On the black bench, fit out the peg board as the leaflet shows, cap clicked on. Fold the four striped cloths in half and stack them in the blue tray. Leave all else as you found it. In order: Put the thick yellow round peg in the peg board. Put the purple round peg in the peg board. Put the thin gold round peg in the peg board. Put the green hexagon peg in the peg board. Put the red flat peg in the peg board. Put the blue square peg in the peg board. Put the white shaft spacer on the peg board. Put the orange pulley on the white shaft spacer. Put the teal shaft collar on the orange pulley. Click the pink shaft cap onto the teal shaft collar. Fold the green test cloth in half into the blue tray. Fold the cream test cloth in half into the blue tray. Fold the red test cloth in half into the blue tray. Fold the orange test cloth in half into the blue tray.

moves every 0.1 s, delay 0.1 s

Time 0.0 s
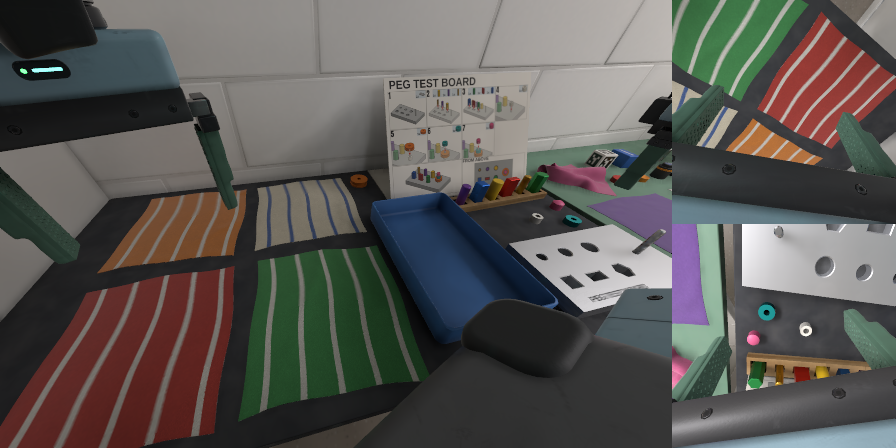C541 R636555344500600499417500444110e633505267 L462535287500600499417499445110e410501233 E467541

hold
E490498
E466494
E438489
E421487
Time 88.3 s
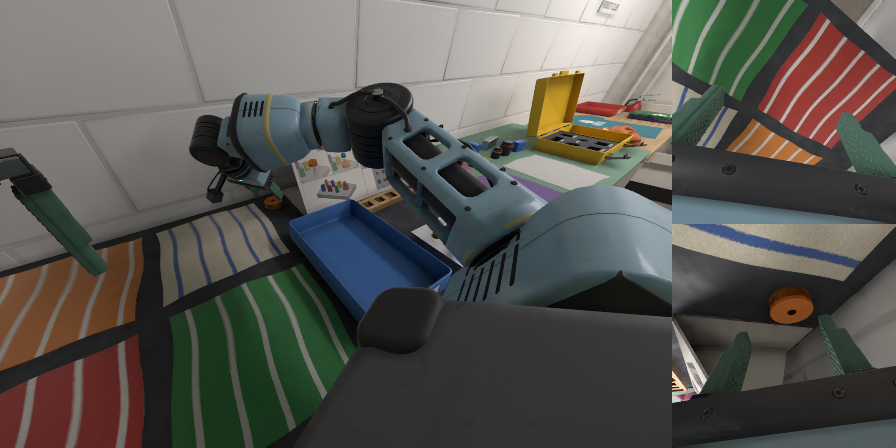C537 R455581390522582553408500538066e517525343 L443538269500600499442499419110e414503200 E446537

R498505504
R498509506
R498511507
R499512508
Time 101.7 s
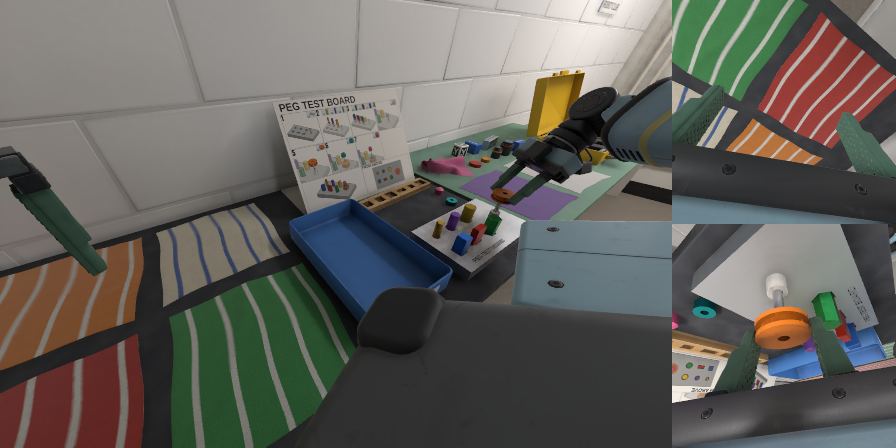C537 R598573370443582491516500401049e626525297 L443538269500600499442499419110e414503200 E446537

hold
hold
R500503500
R500506500
R500509500
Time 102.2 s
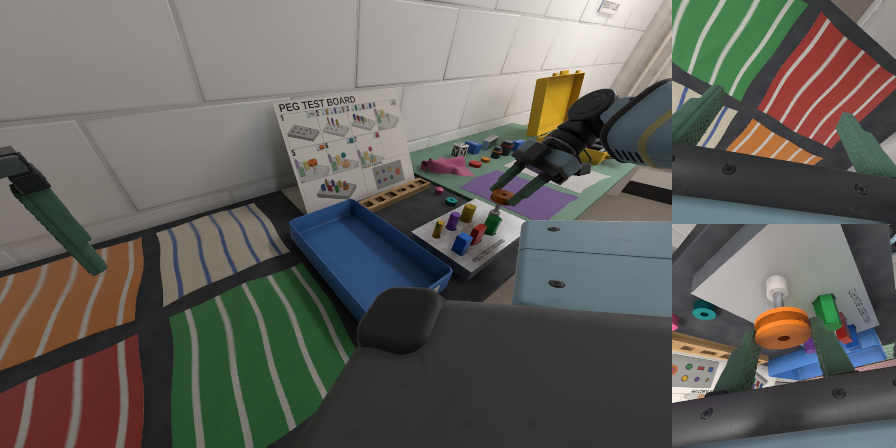C537 R598574370443582491516500401049e626526297 L443538269500600499442499419110e414503200 E446537

R500511500
R500512500e500501501
R500512500e500501502
R500510500e500502501
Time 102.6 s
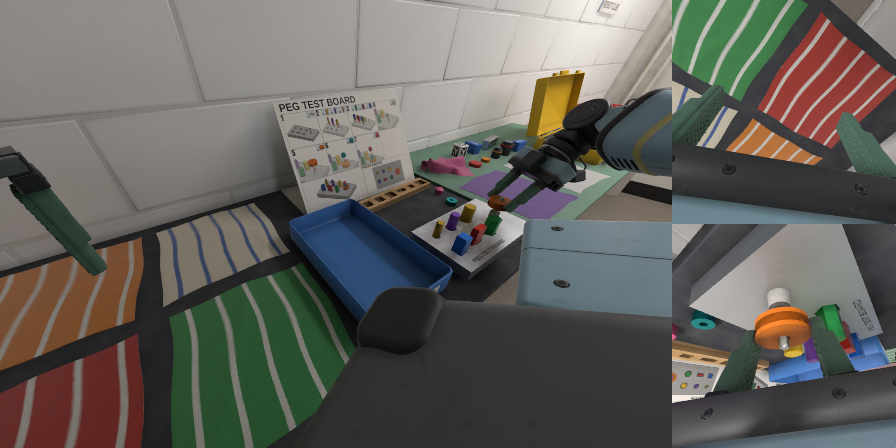C537 R598579370443582490516500401049e627527297 L443538269500600499442499419110e414503200 E446537

R500508500e500501501
R500504500e500501501
hold
hold
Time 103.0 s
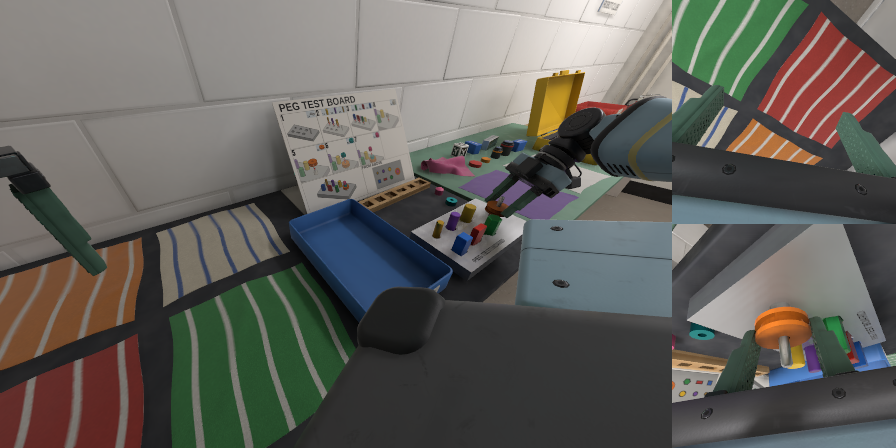C537 R598581370443582490517500401049e627527298 L443537269500600499442499419110e414503200 E446537

R500500500500500500513
hold
hold
hold
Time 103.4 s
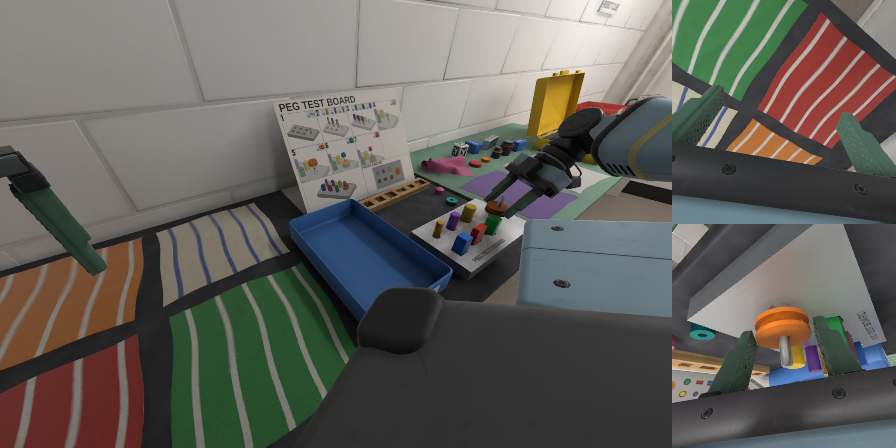C537 R598581370443582490517500401062e627527298 L443537269500600499442499419110e414503200 E446537

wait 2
R500496500
R501491500
R502483500
R503477501
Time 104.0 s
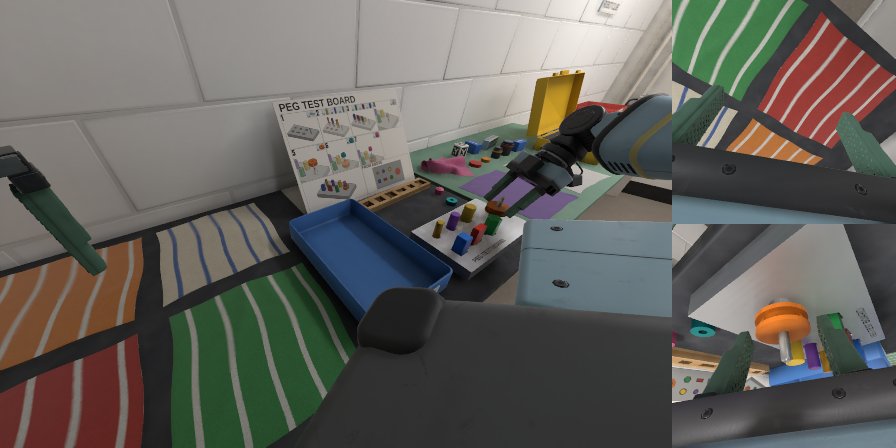C537 R598579370443582490517500401062e626526297 L443537269500600499442499419110e414503200 E446537

R501474503
R499475505500499499500
R497483508502496496500
R495491511504494492500
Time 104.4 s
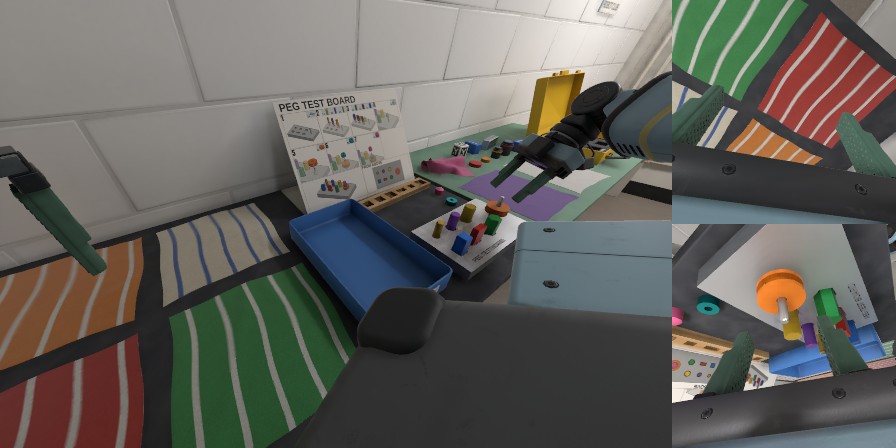C537 R599568371445583490518500402062e625523300 L443537269500600499442499419110e414503200 E446537

R491497515505492489500
R489500518505490487500
R488502520505490487500
R488502521505491486500
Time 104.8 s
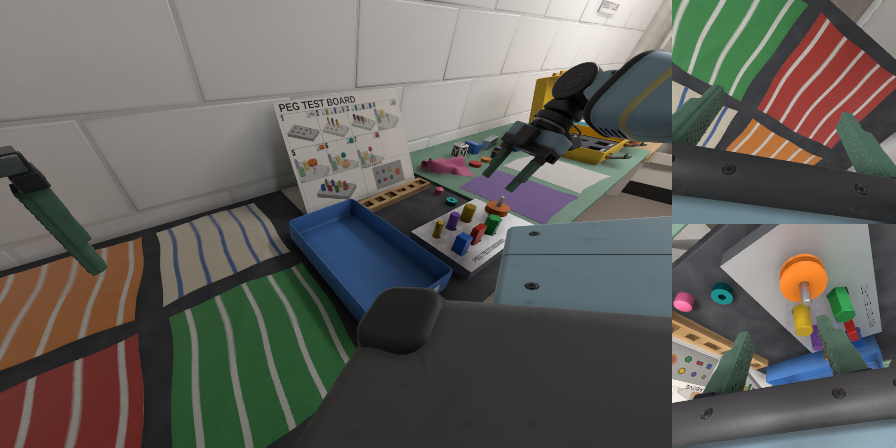C537 R595567378461591490531503405062e620520307 L443537269500600499442499419110e414503200 E446537

R488502521505491486500
R487502521506490487500
R488502521506490487500
R489503519506490487500
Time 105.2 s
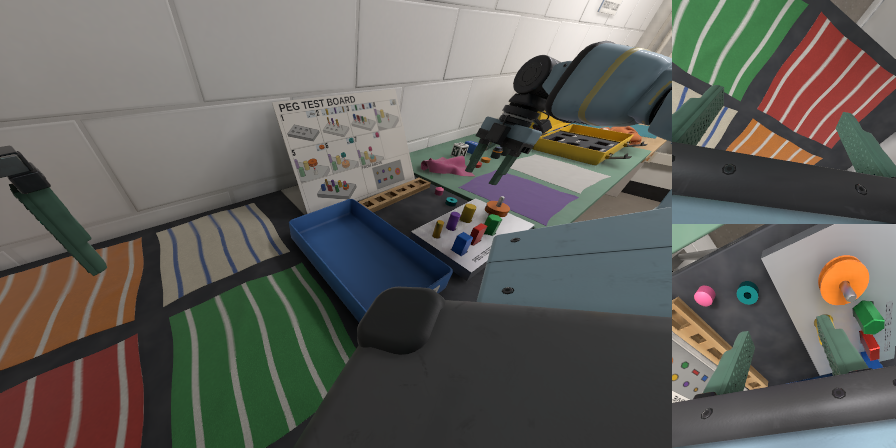C537 R590568387481598494545503411062e614518315 L443537269500600499442499419110e414503200 E446537

R492504516505491488500
R494506513504492489500
R494509511503495493500
R494513509502498496500
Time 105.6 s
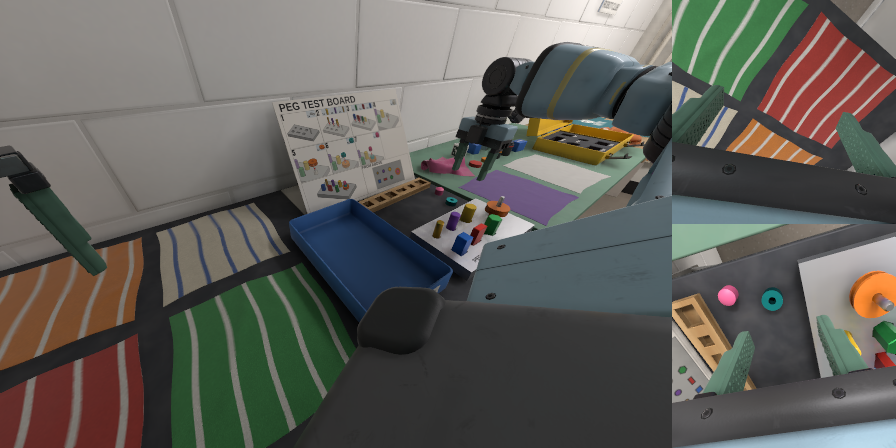C537 R586570394498600499556500417062e610517320 L443537269500600499442499419110e414503200 E446537

R496517506
R498522503
R499523502
R500521501
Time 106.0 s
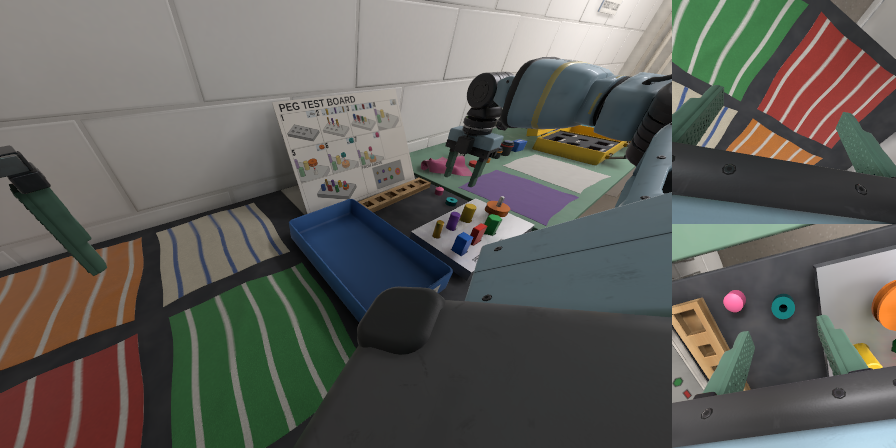C537 R585578396500600500557500418062e609520322 L443537269500600499442499419110e414503200 E446537

R500517500
R500511500
R500505500
hold
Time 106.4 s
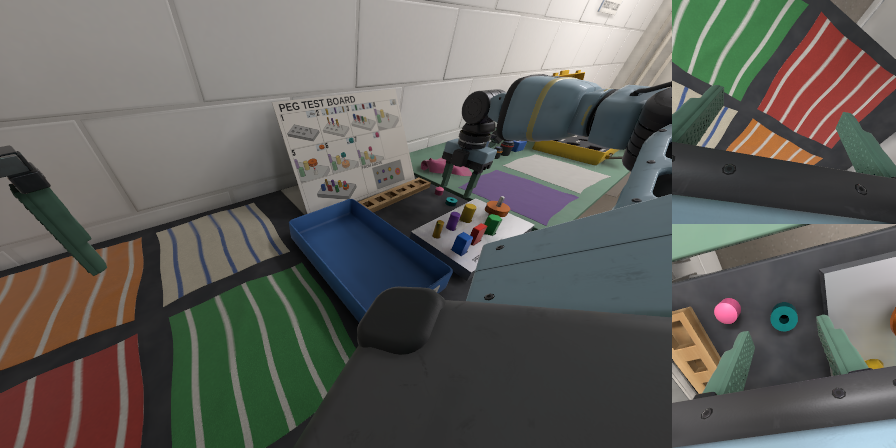C537 R585584396500600500557500418062e609521323 L443537269500600499442499419110e414503200 E446537

hold
R500503500500499500480
R500507500
R500511500500500500500
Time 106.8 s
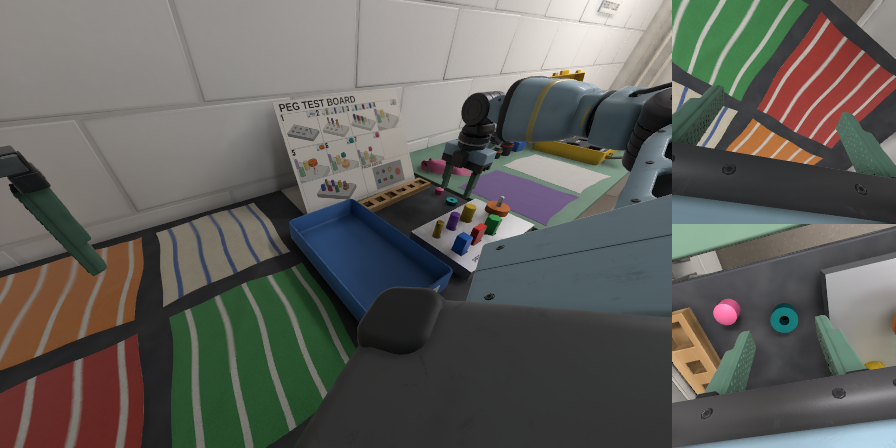C537 R585585396500600500557500418045e609521323 L443537269500600499442499419110e414503200 E446537

R500512500
R500513500
R501513500
R501511500
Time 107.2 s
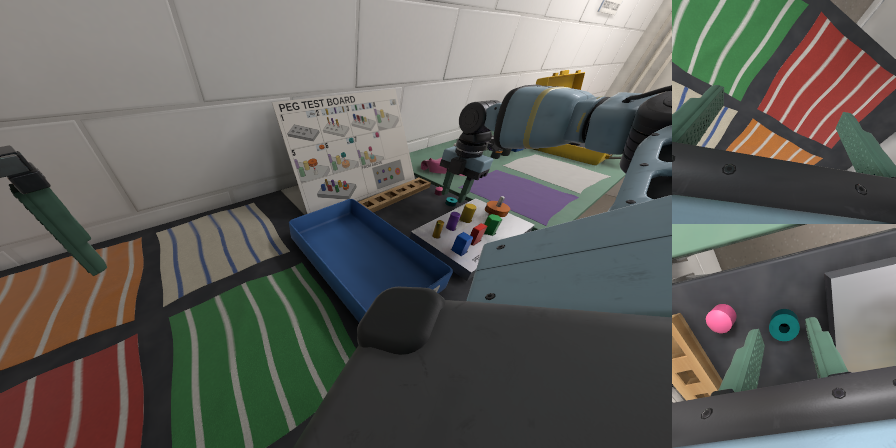C537 R585591396500600500557500418042e609523323 L443537269500600499442499419110e414503200 E446537

R500508500
R500504500
hold
hold
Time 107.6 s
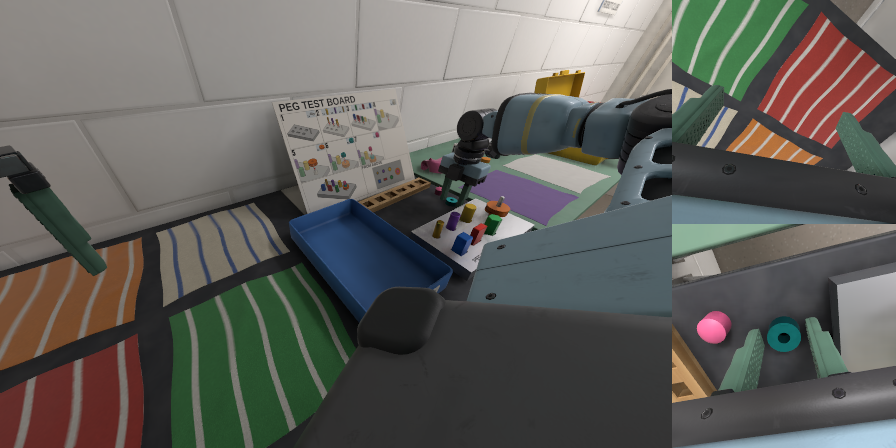C537 R585594396500600500557500418042e609523324 L443537269500600499442499419110e414503200 E446537

R500500500500500500460
R500500500500500500460
R500500500500500500460
hold
hold
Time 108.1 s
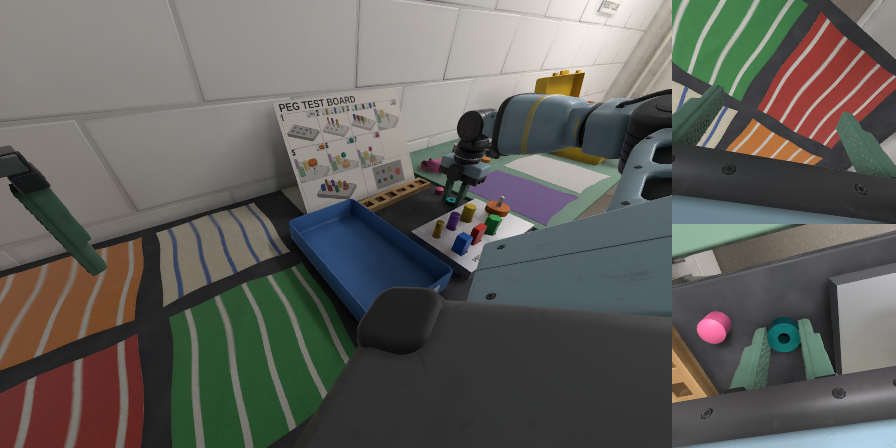C537 R585594396500600500557500418029e609523324 L443537269500600499442499419110e414503200 E446537

hold
R500497500
R500492500
R500485500
R500479499
R500473499
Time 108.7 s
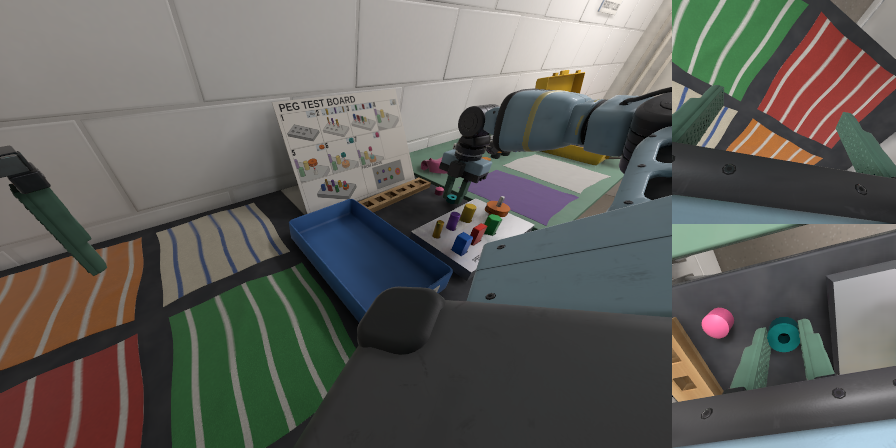C537 R585589396500600500557500418029e610522323 L443537269500600499442499419110e414503200 E446537

R500470500
R500468499
R501468497
R505471492
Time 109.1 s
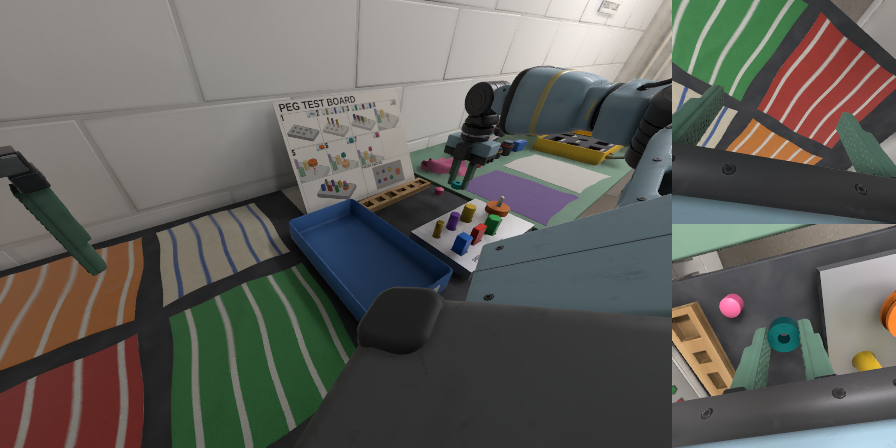C537 R585576395500600500557500418029e610519321 L443537269500600499442499419110e414503200 E446537

R509476485e506485484
R514484475
R518492467
R520497464500501501500
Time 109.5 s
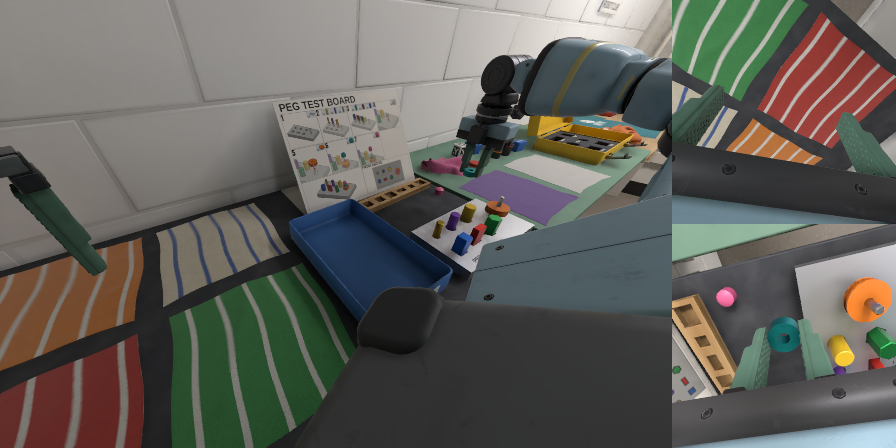C537 R590567388500600500557500418029e614513311 L443538269500600499442499419110e414503200 E446537

R519500465
R516501470
R513501476
R509504484
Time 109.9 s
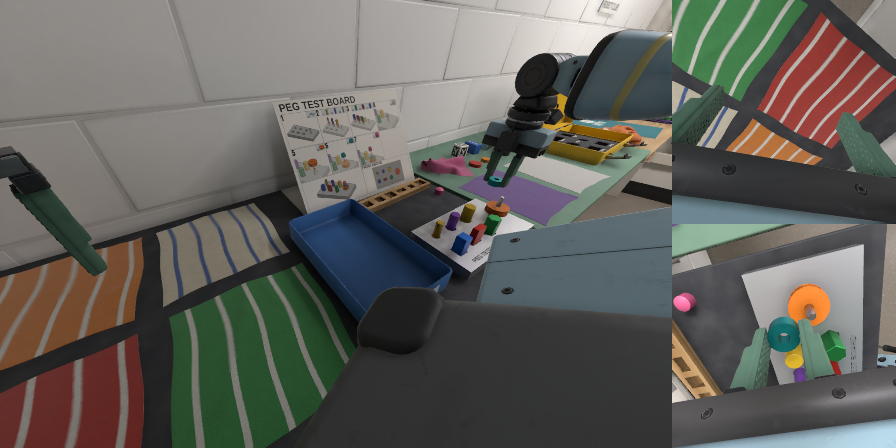C537 R597567374499600501556501417029e620511298 L443538269500600499442499419110e414503200 E446537

R506507490
R503508495
R501507498
hold
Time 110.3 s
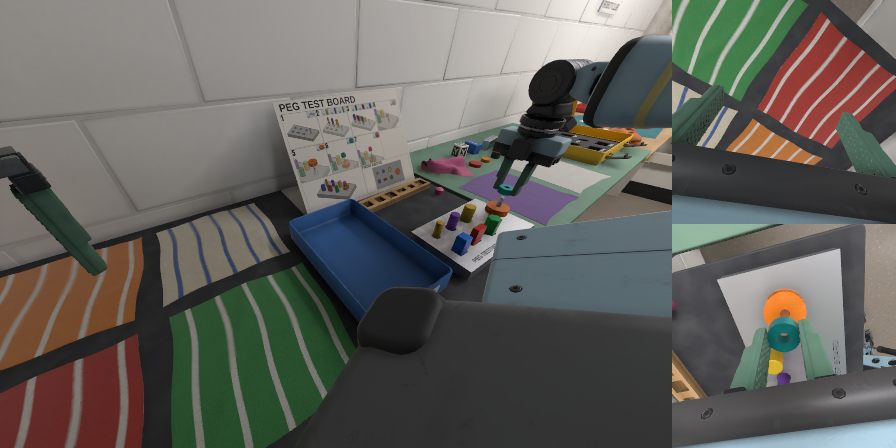C537 R599570370499600500557501418029e622511295 L443538269500600499442499419110e414503200 E446537

hold
hold
R501502501
R501503501
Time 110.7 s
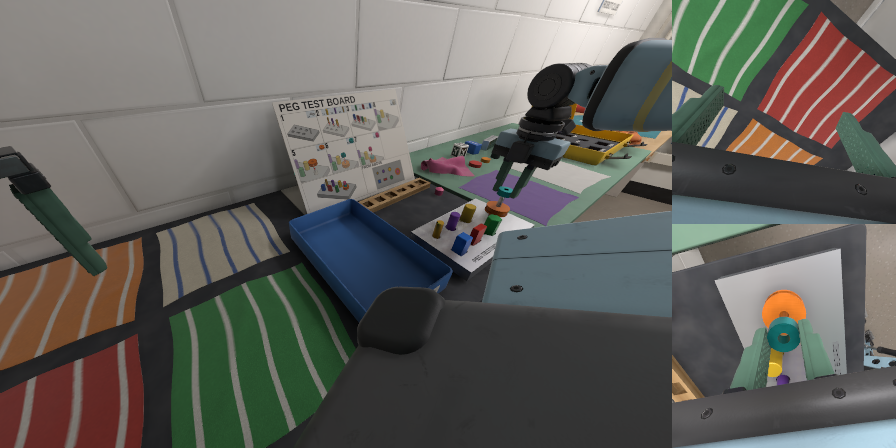C537 R600571370499600500556501417029e622512295 L443538269500600499442499419110e414503200 E446537

R501504501
R501504500
R501505500
R500505500
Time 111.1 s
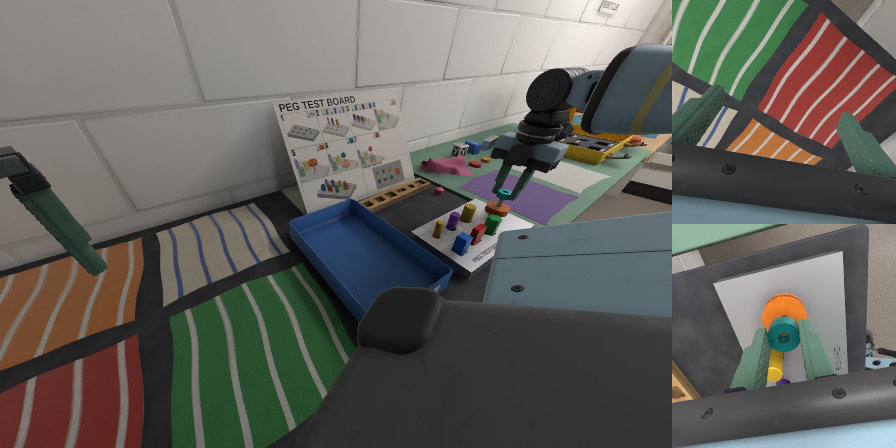C537 R600572370499600500556501417029e622512295 L443538269500600499442499419110e414503200 E446537

R500505500
R500504500
R500502500
hold
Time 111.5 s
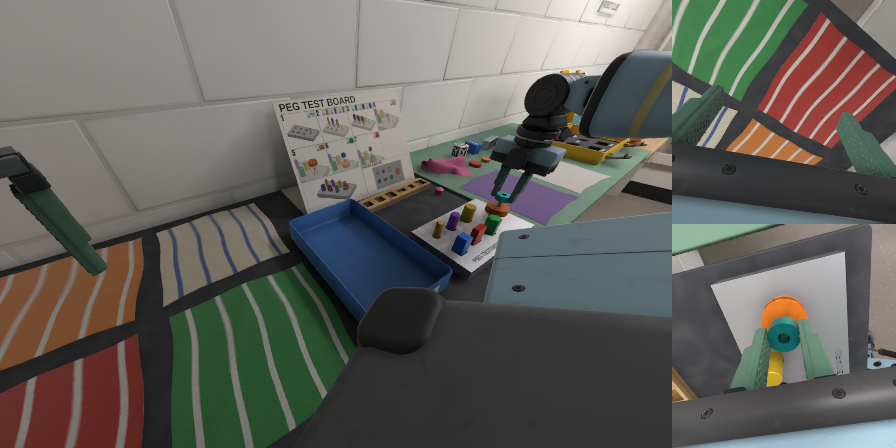C537 R600574370499600500556501417029e622513295 L443538269500600499442499419110e414503200 E446537

hold
R500502500
R500505500
R500507500
R500508500
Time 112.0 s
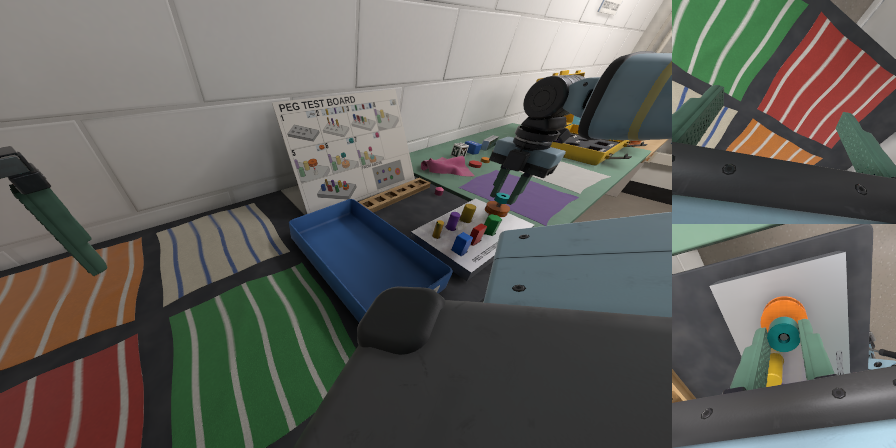C537 R600575370499600500556501417029e622513296 L443538269500600499442499419110e414503200 E446537

R500508500
R500506500
hold
hold
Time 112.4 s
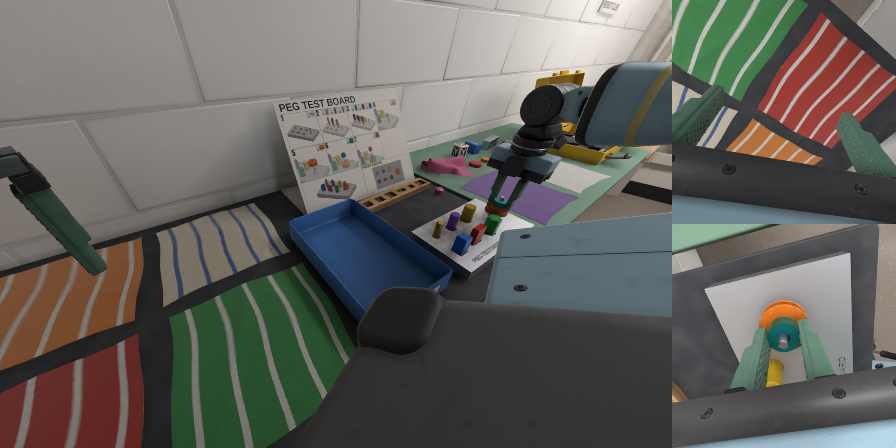C537 R600578370499600500557501418029e623514296 L443538269500600499442499419110e414503200 E446537

hold
R500500500500500500512
hold
hold
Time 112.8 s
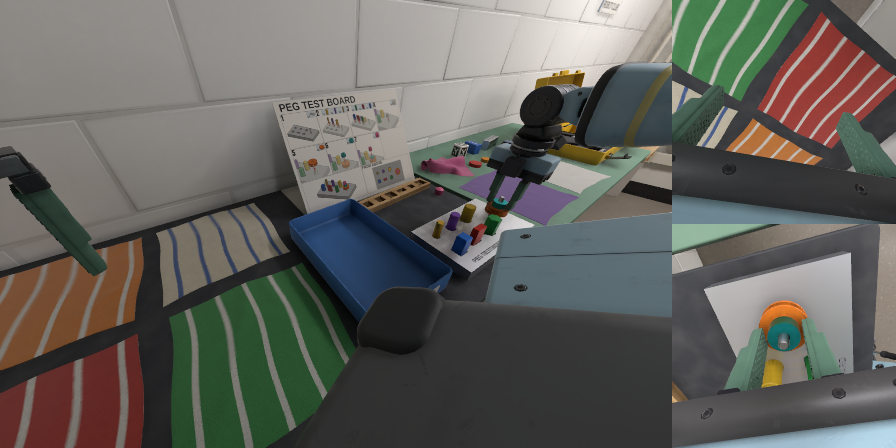C537 R600578370499600500557501418041e623514296 L443538269500600499442499419110e414503200 E446537

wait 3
R500497500
R500493500
R500486500
R500481501
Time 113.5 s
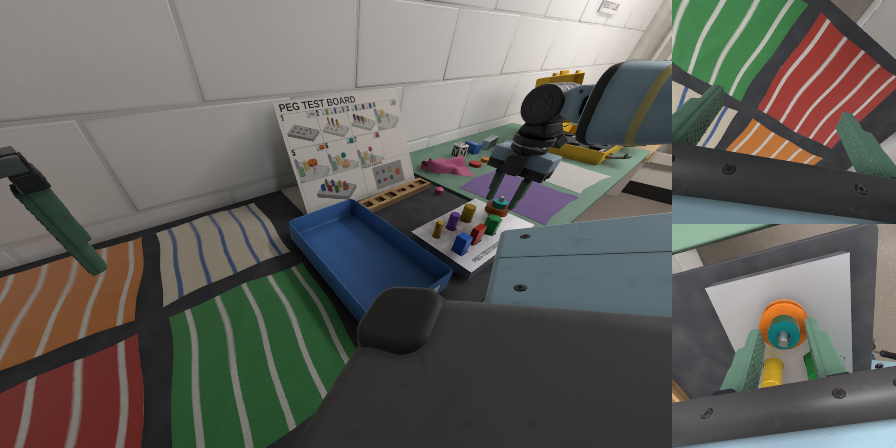C537 R600576370499600500557501418041e622513295 L443538269500600499442499419110e414503200 E446537

R498480505
R495483511
R490491521
R487498529
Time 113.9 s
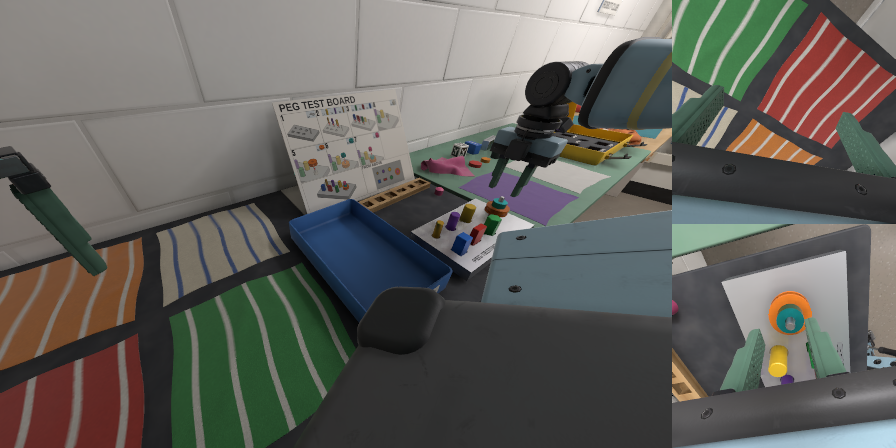C537 R598568374499600501556501417041e620512300 L443538269500600499442499419110e414503200 E446537

R485502533
R485502534
R484502534
R484502534
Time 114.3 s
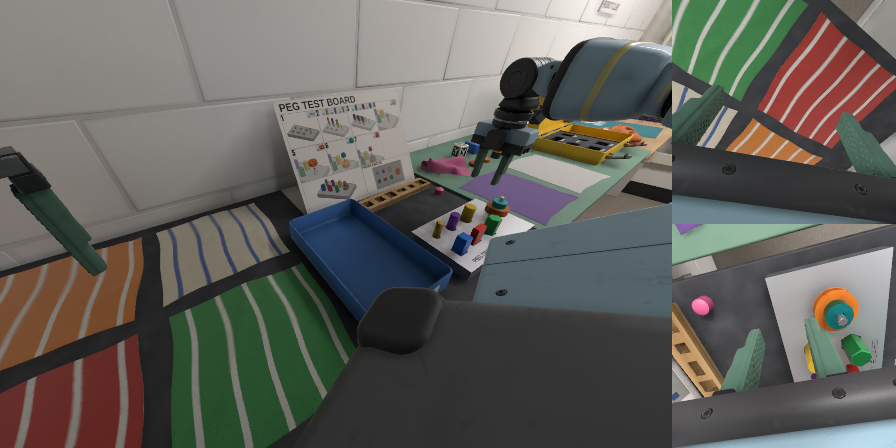C537 R592569388499600500556500417041e613515315 L443538269500600499442499419110e414503200 E446537

R484503534
R484503534
R485505532
R487508529501499499500
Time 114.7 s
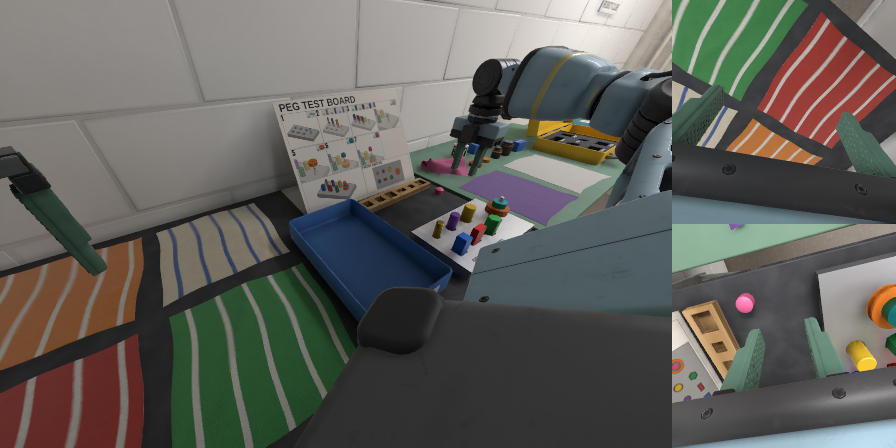C537 R585570402499600500556500417041e604522329 L443538269500600499442499419110e414503200 E446537

R491513521
R494516514500500500500
R496518509
R498520504
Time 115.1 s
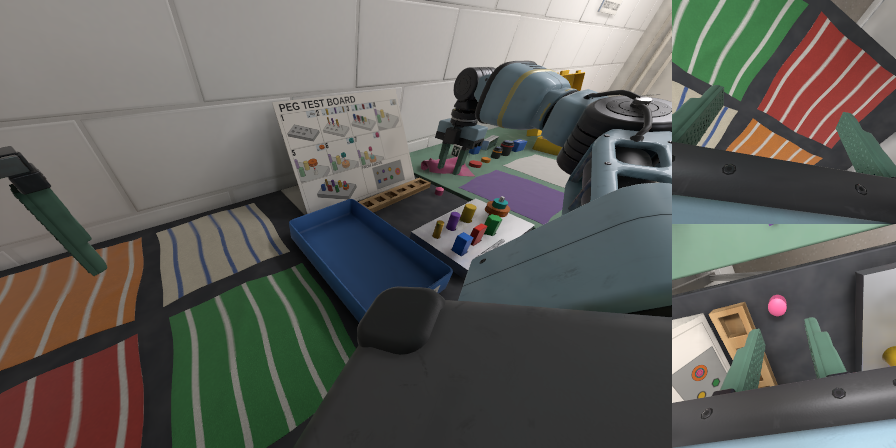C537 R582576410500600499557500418041e599529335 L443538269500600499442499419110e414503200 E446537

R500520501
R500519500
R500515500
R500510501
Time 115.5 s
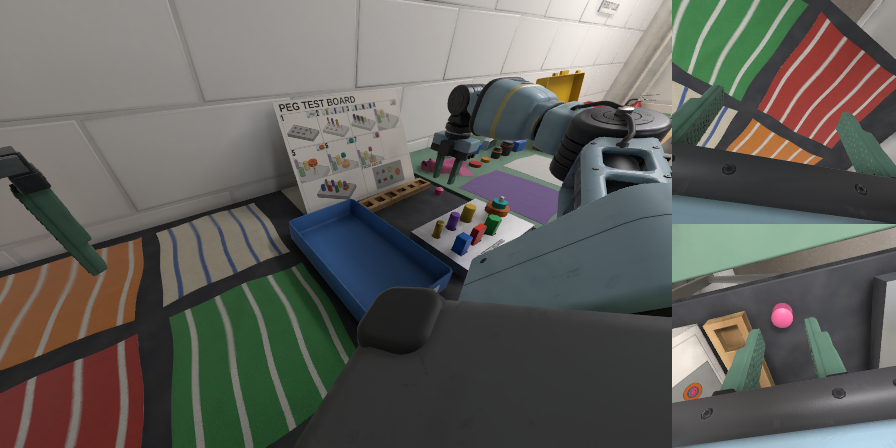C537 R581585410500600500557500418041e599531335 L443538269500600499442499419110e414503200 E446537

hold
R500501500
hold
hold
R500503500
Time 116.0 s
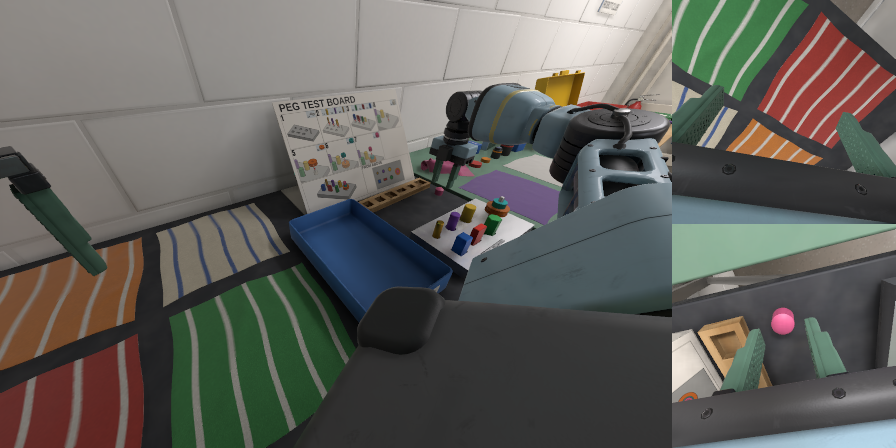C537 R581586411500600500557500418041e599531335 L443538269500600499442499419110e414503200 E446537

R500506500
R500509500
R500510500
R500511500
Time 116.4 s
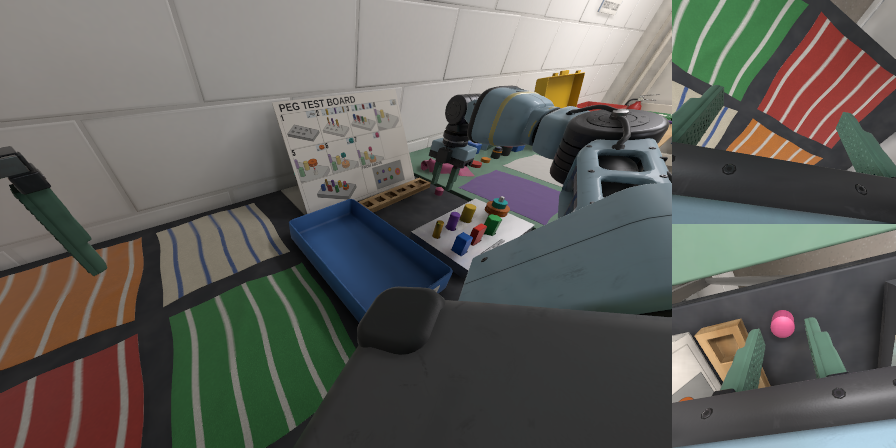C537 R581589411500600500557500418041e599531335 L443538269500600499442499419110e414503200 E446537

R500511501
R500509501
R500507500
R500504500
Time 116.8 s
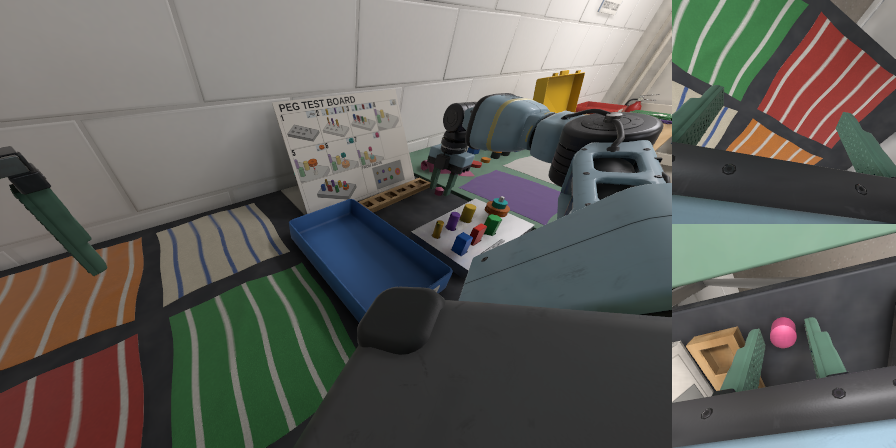C537 R581593411500600500557500418041e599532336 L443538269500600499442499419110e414503200 E446537

hold
hold
hold
R500500500500500500460
hold
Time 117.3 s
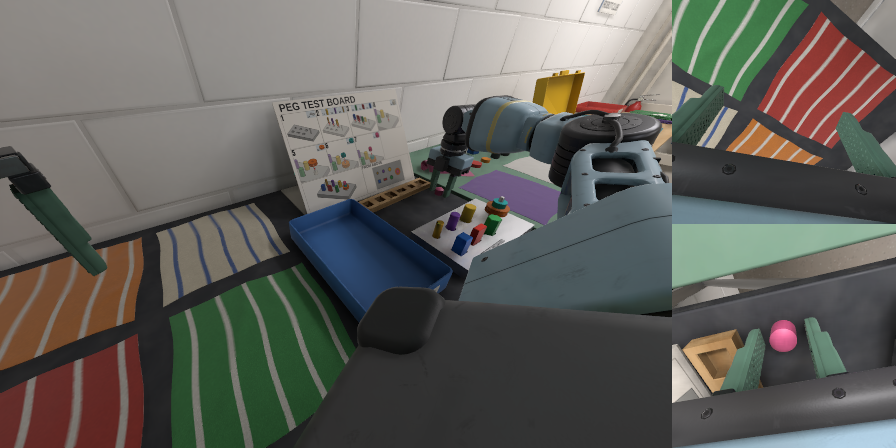C537 R581594411500600500557500418034e599533336 L443538269500600499442499419110e414503200 E446537

hold
hold
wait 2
R500496500
R500491500
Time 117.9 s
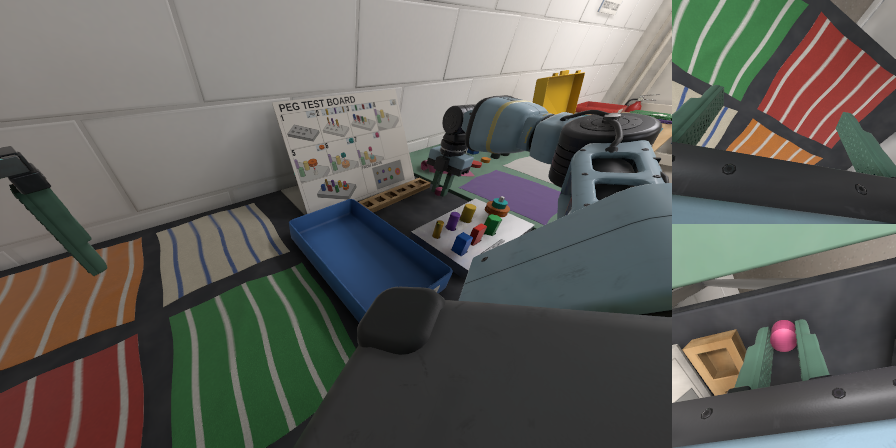C537 R581594411500600500557500418023e599532335 L443538269500600499442499419110e414503200 E446537

R500483500
R500476500
R500471500
R500468499
